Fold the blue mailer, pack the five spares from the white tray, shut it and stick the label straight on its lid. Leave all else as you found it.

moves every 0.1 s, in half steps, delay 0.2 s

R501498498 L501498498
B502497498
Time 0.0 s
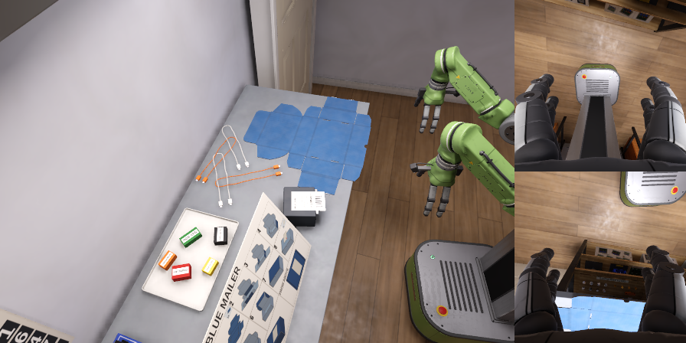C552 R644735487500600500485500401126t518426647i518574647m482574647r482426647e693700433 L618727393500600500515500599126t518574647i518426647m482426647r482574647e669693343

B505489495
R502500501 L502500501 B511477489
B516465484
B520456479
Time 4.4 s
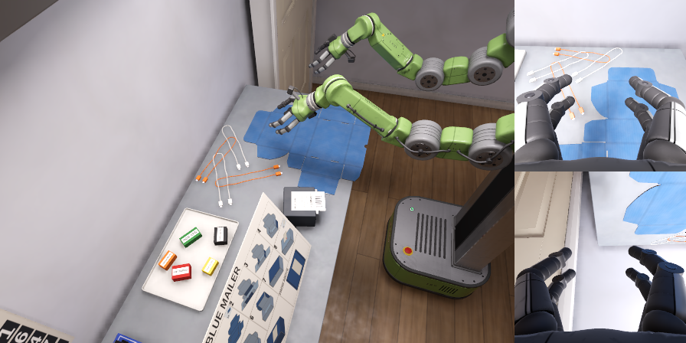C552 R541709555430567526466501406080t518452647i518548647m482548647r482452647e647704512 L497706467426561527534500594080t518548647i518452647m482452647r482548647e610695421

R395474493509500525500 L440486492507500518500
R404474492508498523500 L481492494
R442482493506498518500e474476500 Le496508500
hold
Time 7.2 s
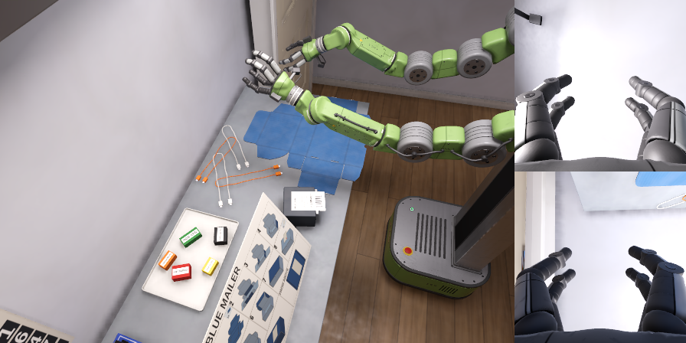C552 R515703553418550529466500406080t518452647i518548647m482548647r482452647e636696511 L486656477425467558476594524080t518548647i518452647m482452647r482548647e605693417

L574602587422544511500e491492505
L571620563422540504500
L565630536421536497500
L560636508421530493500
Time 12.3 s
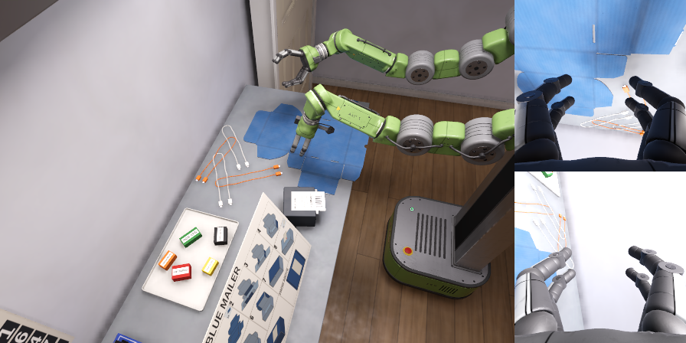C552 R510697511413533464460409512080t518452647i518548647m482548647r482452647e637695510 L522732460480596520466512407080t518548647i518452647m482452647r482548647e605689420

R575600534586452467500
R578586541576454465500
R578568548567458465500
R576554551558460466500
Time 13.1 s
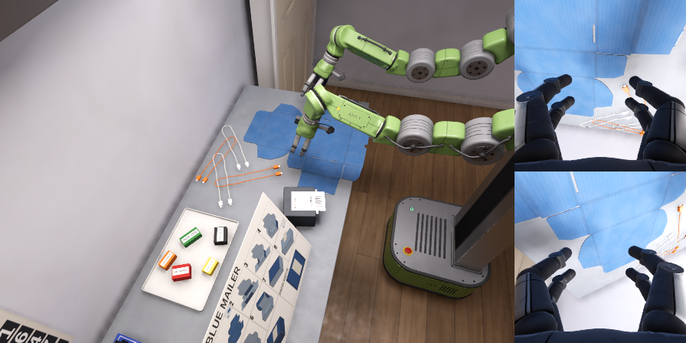C552 R541729528460591489458471414080t518452647i518548647m482548647r482452647e637693511 L522732460480596520466512407080t518548647i518452647m482452647r482548647e605689420

R532508522515486485500
R519504512509492489500
R509500504
R504498500
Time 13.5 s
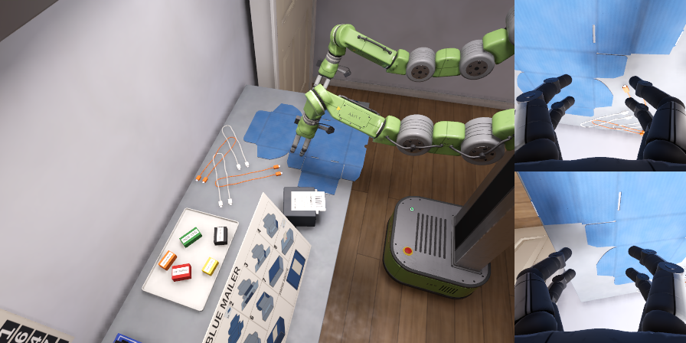C552 R548732534471596497466487407080t518452647i518548647m482548647r482452647e637692511 L522732460480596520466512407080t518548647i518452647m482452647r482548647e605689420

hold
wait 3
R503496499
Re505474498
Re505474498
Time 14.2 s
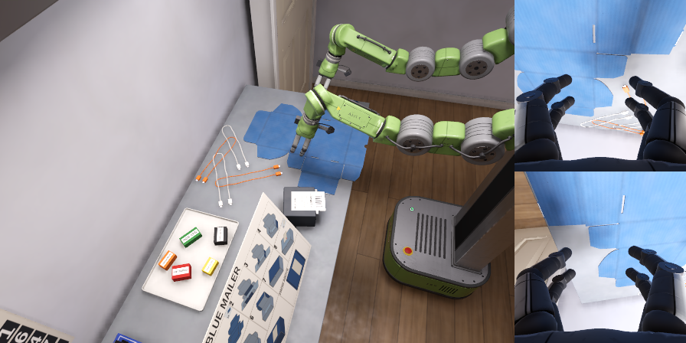C552 R548732534472596497466488407080t518452647i518548647m482548647r482452647e637692511 L522732460480596520466512407080t518548647i518452647m482452647r482548647e605689420

R505498498
hold
R501502498 L501504498
R492538492 L492538492
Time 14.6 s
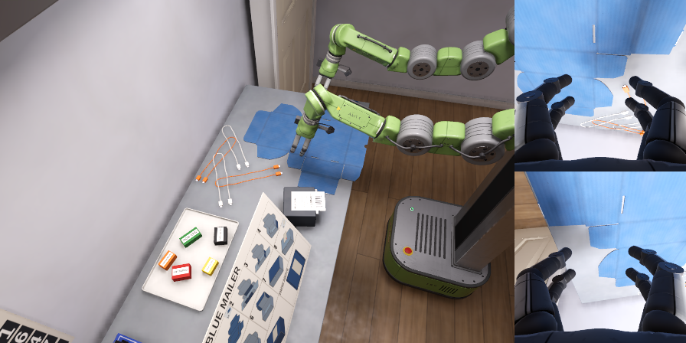C552 R549732534472596498466488407080t518452647i518548647m482548647r482452647e637690511 L522732460480596520466512407080t518548647i518452647m482452647r482548647e605689420

R483578489 L484578487500498500500
R480594485501498503500 L481594483
R482584486 L482584486
R490560492 L489560489501500503500
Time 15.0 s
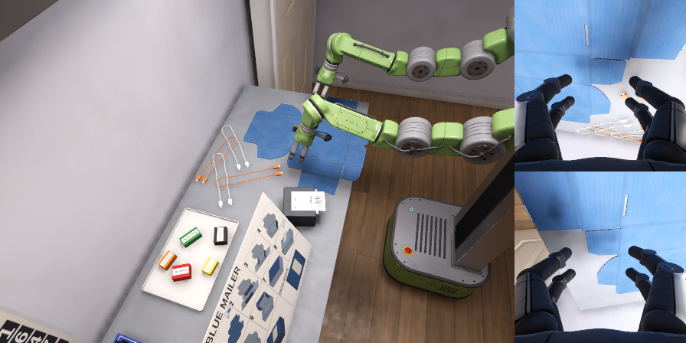C552 R545745532472596497467488407080t518452647i518548647m482548647r482452647e636693510 L519745458481596520467512407080t518548647i518452647m482452647r482548647e603692419

R499536497 L498536495
R503516499 L503516499
hold
hold
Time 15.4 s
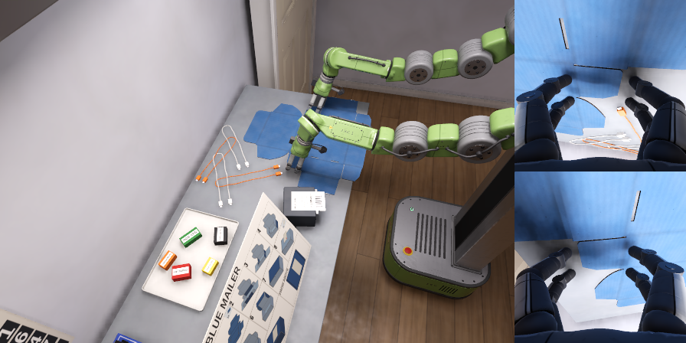C552 R543754531471596498467488406079t518453647i518548647m482548647r482452647e636695510 L517754457479596520467512407080t518548646i518452647m482452647r482548647e603694419

Rt500499500
R503506497 L504506500
R505504489 L511504505
R507500479 L518502510t501499501
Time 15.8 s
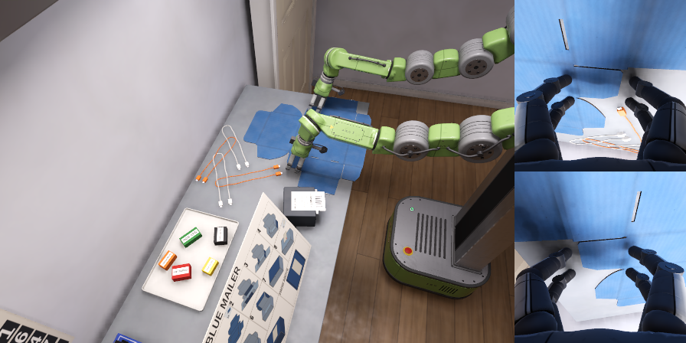C552 R544754531471596498467488406080t518452647i518548647m482548647r482452647e636695509 L517754457479596519467512406080t518548646i518452647m482452647r482548647e603694419

R516500477t501500500 L527500507
R526500479t501501500 L536500498
R541500480 L546502489e535540489
R552500479 L557502483500498500500
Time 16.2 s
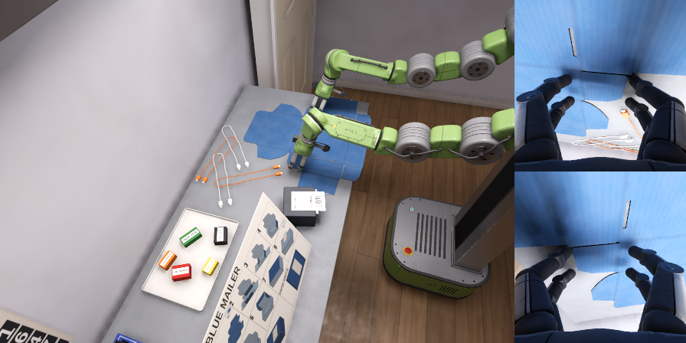C552 R546754527471596498467488406081t518451647i518548647m482548647r482452647e639698507 L521753458479596519466512407080t519548647i518452647m482452647r482548647e607697419

R557500478t500501500 L561502480t500499500
R559500479498498499500t500502500 L561502480
R556500480 L561502480
R553500481 L560502482501498498500
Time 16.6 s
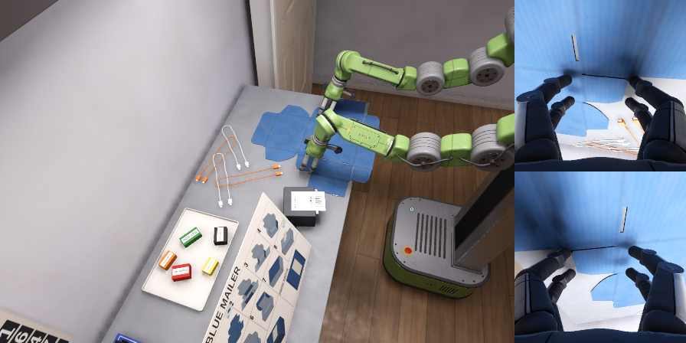C552 R557753523471596498467488406081t518451647i518548647m482548647r482452647e649706504 L533753454478596519467511406080t519548647i518452647m482452647r482548647e618706415

R546502483 L550502484
R536502487 L535502489
R519500495 L518500493t500499500
R504496502 L503496497t500499499
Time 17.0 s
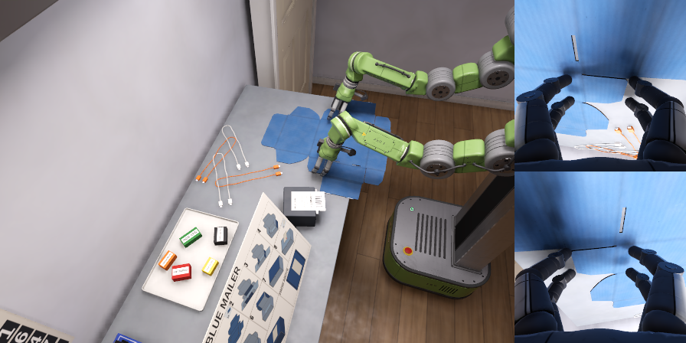C552 R567753520471596498468488406080t518452646i518548647m482548647r482452647e658710501 L543753451478596519468511406080t518548647i518452647m482452647r482548647e627711412

R498478506 L497478497
R498456506 L495456496
R500442506t500499500 L497442497t500501500
R500442504 L497442497
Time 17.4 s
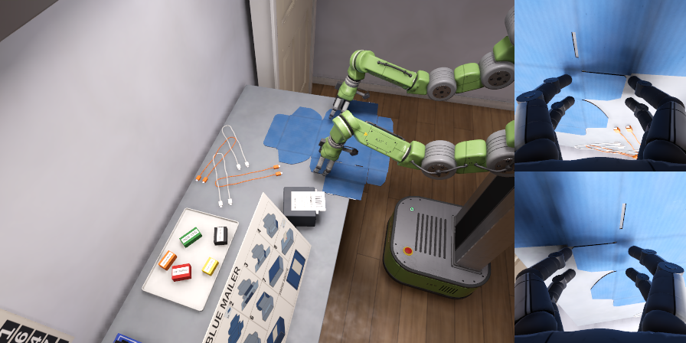C552 R567749521471596497468488406079t519453646i518548647m482548647r482452647e657708502 L542749450479596519468512406079t518547646i518452647m482452647r482548647e626709412

R501460503 L499460497
hold
hold
hold
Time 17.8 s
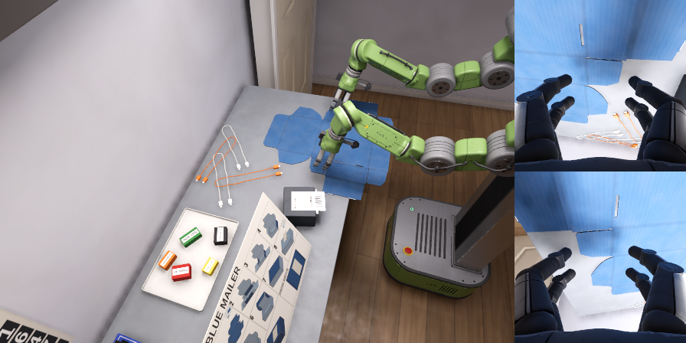C552 R567741521471596497468487406080t519452646i518548647m482548647r482452647e655705502 L542741450479596519468512406080t518548646i518452647m482452647r482548647e624706412

hold
hold
B496500500
B485500502
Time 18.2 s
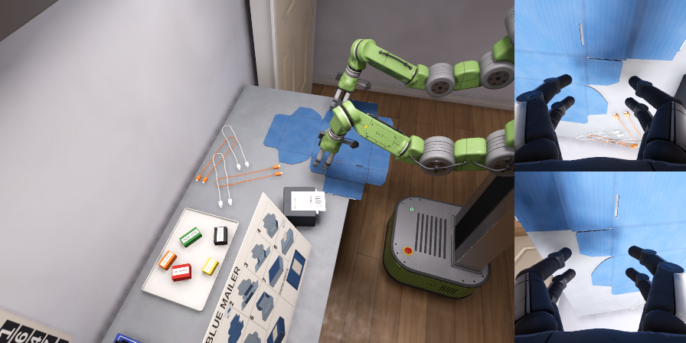C552 R566741522471596497468487406080t519452646i518548647m482548647r482452647e655705502 L542741450479596519468512406080t518548646i518452647m482452647r482548647e624706412

B470501504
B461501506
B461501505
B471500504
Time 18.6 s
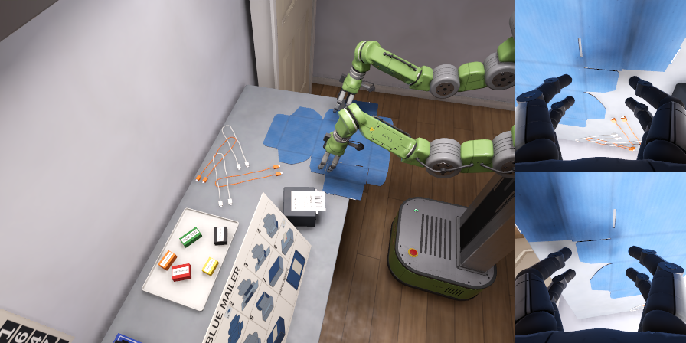C552 R575742517472596497469487406080t519452646i518548647m482548647r482452647e665705498 L551742445479596519469512406080t518548646i518452647m482452647r482548647e634706407

R495504502
hold
hold
hold
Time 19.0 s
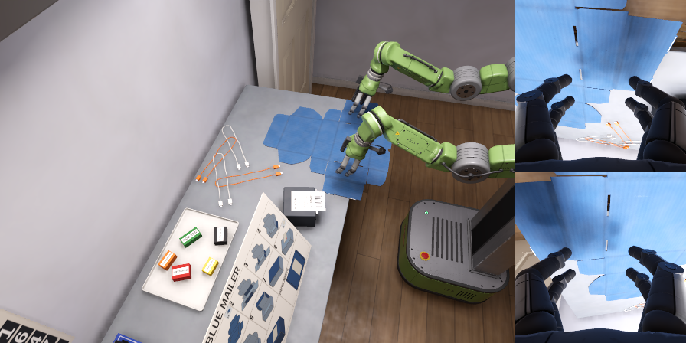C552 R583740512471596497469488406080t519452646i518548647m482548647r482452647e671705495 L560740440478596519470512405080t518548646i518452647m482452647r482548647e641706405

hold
hold
hold
hold
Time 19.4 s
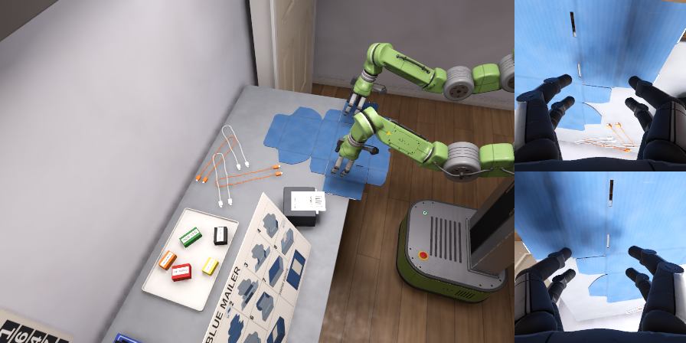C552 R581741513471596497469487406080t519452646i518548647m482548647r482452647e671705495 L558741441478596519470512405080t518548646i518452647m482452647r482548647e641706405

hold
hold
R508512471505476489500 L537502483508502490500
R517520438509454480500 L577504467517504481500
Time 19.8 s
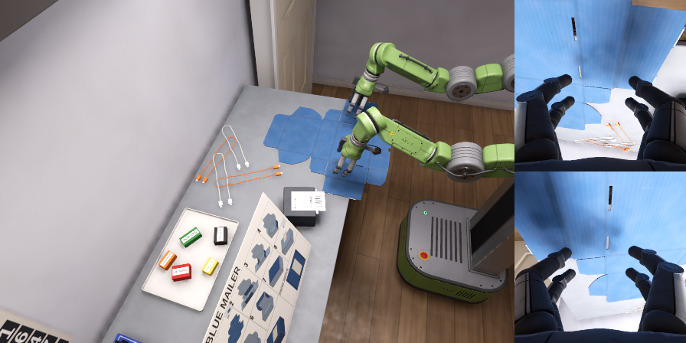C552 R581742513471596497469488406080t519452646i518548647m482548647r482452647e671705496 L558742441479596519470512405080t518548646i518452647m482452647r482548647e641706405

R521524424512444477500 L594506457520506478500
R519526423512444477500 L591506458521506476500
R516530431510448476500 L588508461519508475500
R511536442509454480500 L583514463519508475500
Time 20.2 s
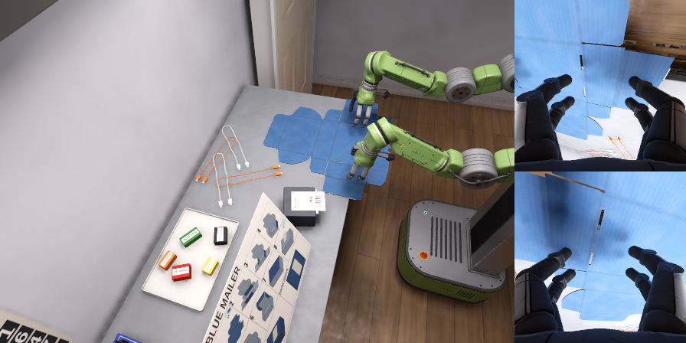C552 R585747499488599497505497400080t519452646i518548647m482548647r482452647e667703490 L576743434493595532470528409080t518548646i518452647m482452647r482548647e651708397

R508542464505470487500 L570528473516506478500
R506544485502488494500 L552544485511504485500
R503528497 L532560501506502492500
R503510499 L518566514
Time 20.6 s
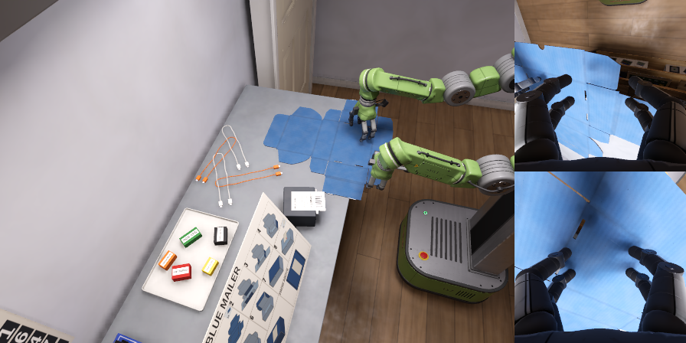C552 R587755491500600500528500404080t519452646i518548647m482548647r482452647e664704486 L590749428507590542471542414080t518548646i518452647m482452647r482548647e661709393

L514546534
L516514550
L513478540
R504510500500500500500 L509454521
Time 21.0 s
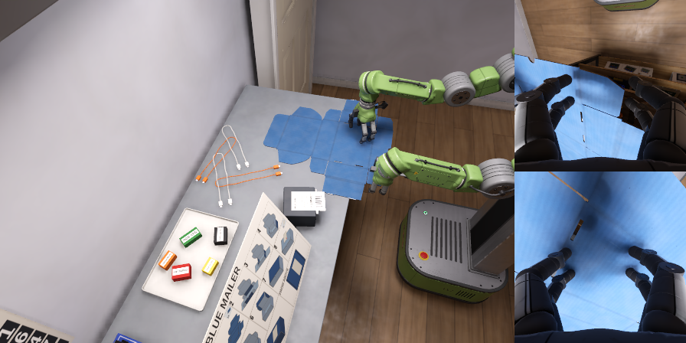C552 R587756490499600500528500404080t519452646i518548646m482548647r482452647e664704486 L594758435509590543471543415080t518548646i518452647m482452647r482548647e663713394

L507438518
Rr500501500 L509434530r500499500
Rm500501500 L514440543
L517450553t500498501
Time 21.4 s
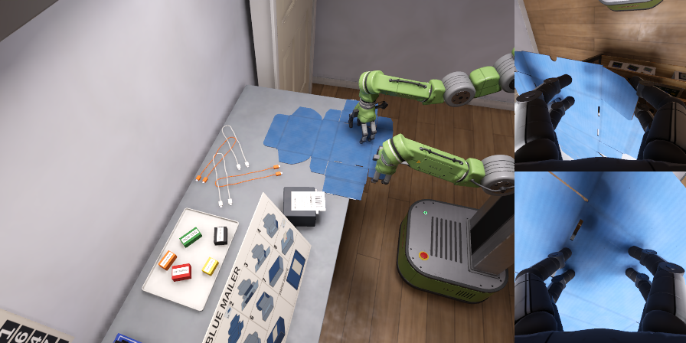C552 R587756490499600500528500404080t519452646i518548646m482547647r482451647e664704486 L596746440508590543471543414081t519549646i518452647m482452647r482549647e663709395

L520468561e493492517
Rr500502500e503506499 L524486567e495504517
L524508567
L522526561
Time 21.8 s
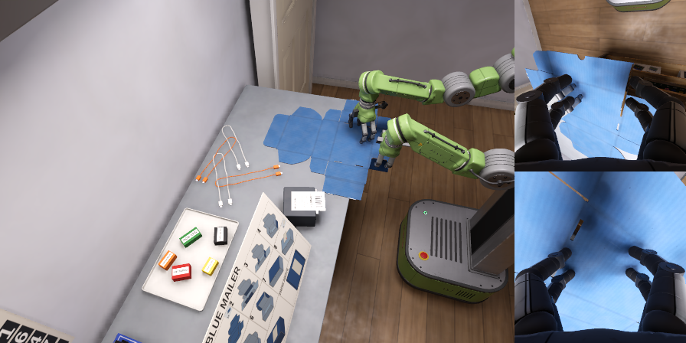C552 R587756490499600499528500404080t519452646i518548646m482548647r482451646e664704487 L600740452508590542471543414081t519549647i518452647m482452647r482549647e662707398

Rr500502501 L518546551t500497500
Ri500501501 L512550538
Rm500501500 L509534519
L505508504
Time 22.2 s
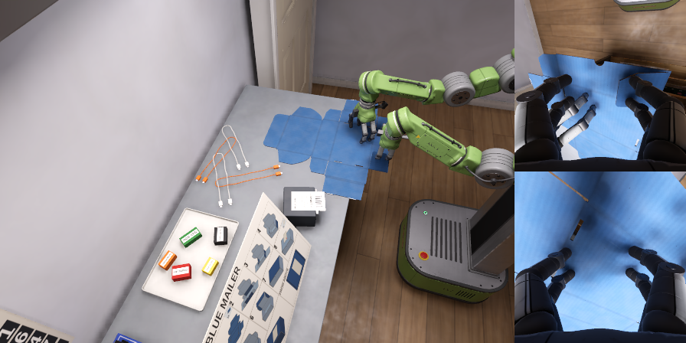C552 R587756490499600499528500404080t519452646i518548646m482548647r482452646e664704486 L603748463509590542471543414079t519547647i518452647m482452647r482548647e663711400

L501476498t500501500
L499448497
L499426497
Rr500502501 L497420492
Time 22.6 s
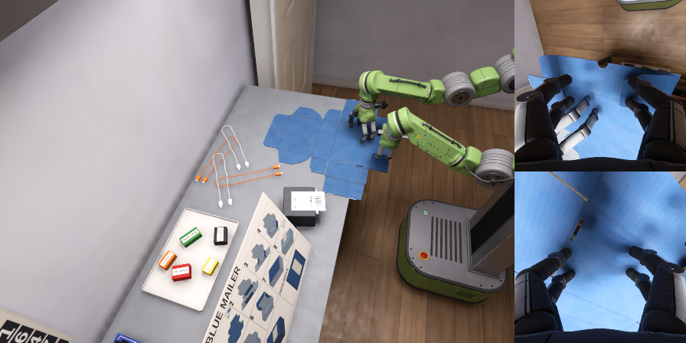C552 R587755490499600500528500404080t519452646i518548647m482548647r482452647e664704486 L604744464508590543471543415079t519547647i518452647m482452647r482548647e663709401

Rm500499500 L482434471500500500500
Ri500501500 L466456447501500503500
L453476426501498503500
L448488422501498503500
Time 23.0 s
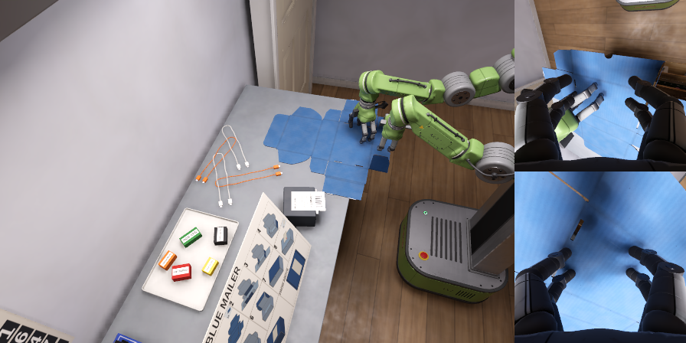C552 R587755490499600500528500404080t519452646i518548647m482548647r482452647e664704486 L600730458507590543471543415080t519547647i518452647m482452647r482548647e660703400

L465494449
Rr500502500 L488498482499500502500
L501500498
Rm500501500
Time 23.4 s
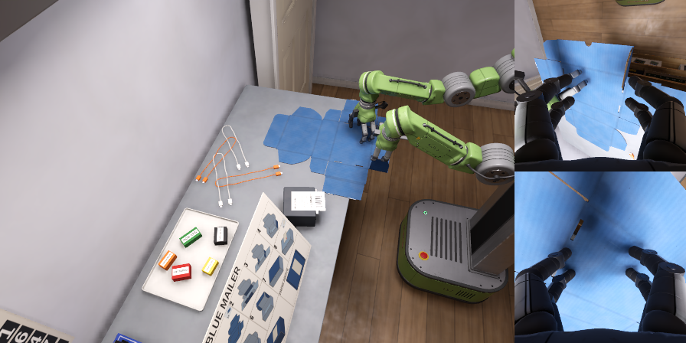C552 R587756490499600500528500404080t519452646i518548646m482548647r482452647e664704486 L592729447506590544471544415080t519547647i518452647m482452647r482548647e657701398

L494500500
R504510500501500503500i500500501 L457504499501498503500
R504508500502500505500 L418506500501496507500
R505510498504500510500 L398506500503496508500
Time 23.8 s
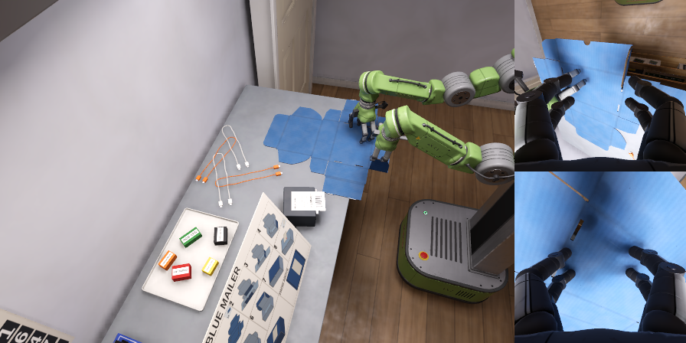C552 R587756490498600500528500404080t519452646i518548646m482548647r482452647e664704486 L589729446505590544471544415080t519547647i518452647m482452647r482548647e655701398

R507510499505500515500 L394508499502496510500
R507510499506500518500 L394508499502494510500
R507510499507502518500 L394506499502494510500
R507510499507502518500 L394506499502494510500
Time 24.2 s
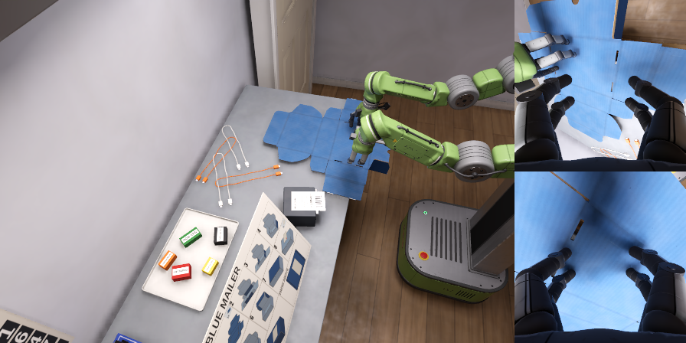C552 R587755490489599503528506404081t519452646i518549646m482548647r482452646e670708486 L567731447500589546471544415080t519547647i518452647m482452647r482548647e638699401

R505512498506500518500 L397508498504494512500
R505512498506500516500 L408516498
R505512498506502516500i500499501 L422526500502496510500
R504512500504502510500 L449544502
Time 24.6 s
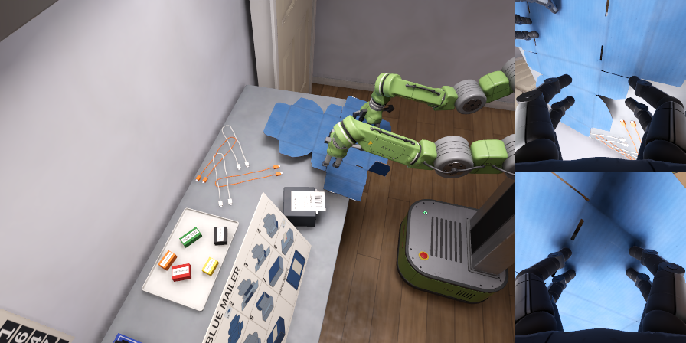C552 R588755490476597507527513405081t519452646i518548646m482548647r482452646e677713484 L545733446494588547471544415080t519547647i518452647m482452647r482548647e623693402

L476560505
L494562510
L505554519
L515534537
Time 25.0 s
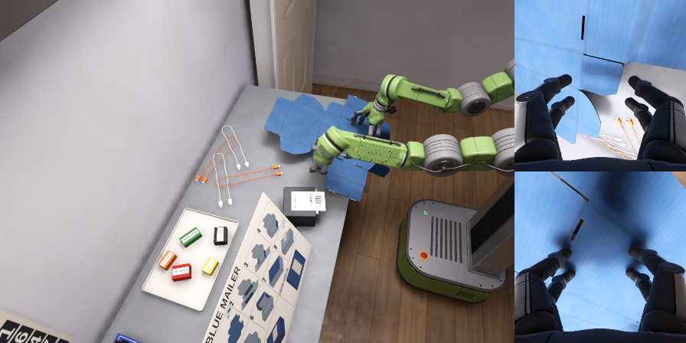C552 R588755490472596509526516405080t519452646i518548646m482548647r482452646e680715484 L538744447492587548471544415080t519547647i518452647m482452647r482548647e619694402

R500512500500502500500 L519512547499498502500
R499512502498502490500 L513496536498500499500
R497514503494502482500 L507494520
R497514503492500477500r500503501 L501492509500502496500
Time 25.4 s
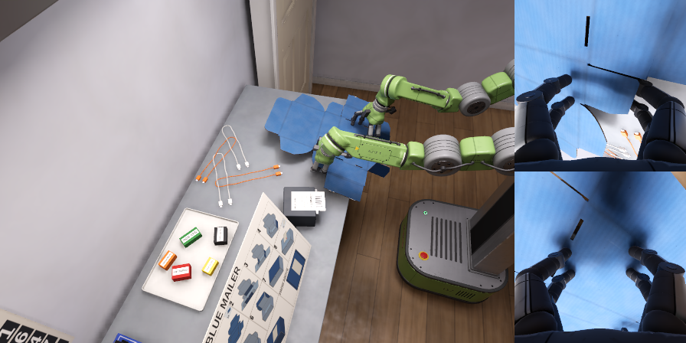C552 R588755490475596508526515405080t519452646i518547647m482548647r482451646e678714484 L541748455491588547471543415081t519549647i518452647m482452647r482548647e621696406

R497514503491500475500r500503501 L501492509498502495500t500498500
R497512503491502475500 L502490510498502495500
R498512504492502477500 L504488510498502495500
R501512503495500485500i500500501 L509474525498502495500
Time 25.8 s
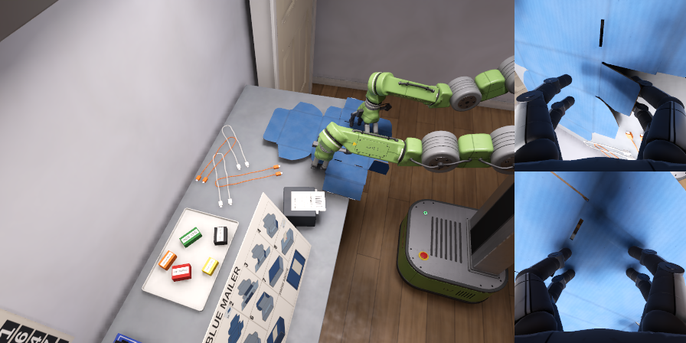C552 R587755490493600502528504404080t519452646i518548647m482548647r482452647e668707486 L541747457495588546471543415080t519548647i518452647m482452647r482548647e619693407

L515462541498502495500t500499499
L520460556499502497500
L524472567
L525496569
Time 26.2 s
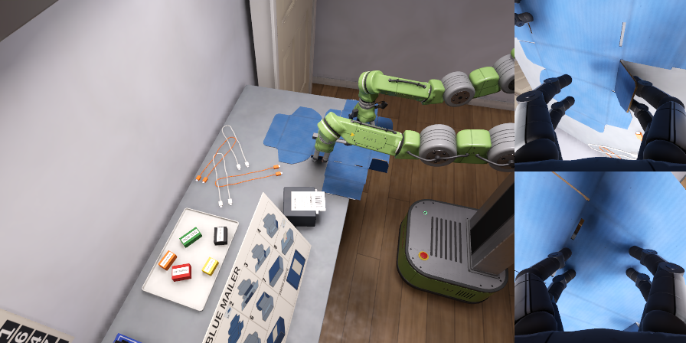C552 R587755490499600500528500404080t519452646i518548647m482548647r482452647e664704486 L544741464498589546471543415081t519549646i518452647m482452647r482548647e618689411

L524516567
Rr500502500 L521536559
L517542548t500498501
L513508527501498503500t500498501
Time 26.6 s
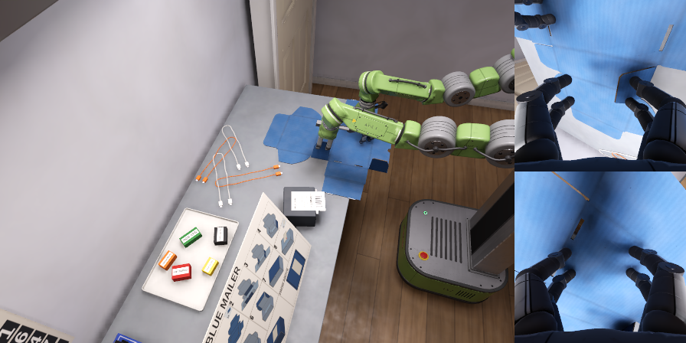C552 R587755490499600500528500404080t519452646i518548647m482548647r482452647e664704486 L548743478499589545471543414081t519549646i518452647m482452647r482548647e620689418

Re502502501 L508460508502498505500e511508500
R505510498 L503428497504498506500e508498497
Ri500498500e498506499 L501422487503498503500e503488493
Rr500501500 L500440454499500497500t500501500e495486481
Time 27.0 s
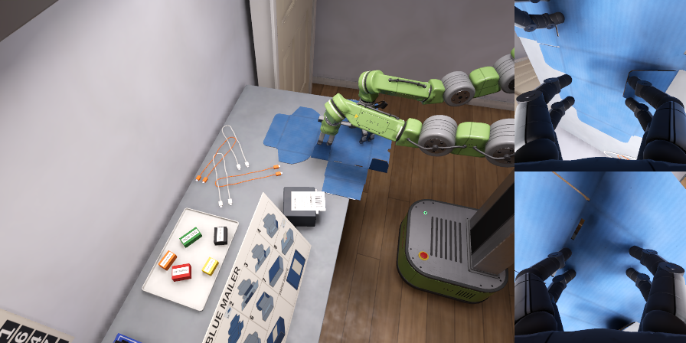C552 R587755490499600500528500404081t519452646i518549647m482548647r482452647e664703486 L550738482496588546471543415079t519547647i518452647m482452647r482548647e622690419

L498466421497504492500
L495482398496506490500
L498492397496506488500
L500496433498504490500
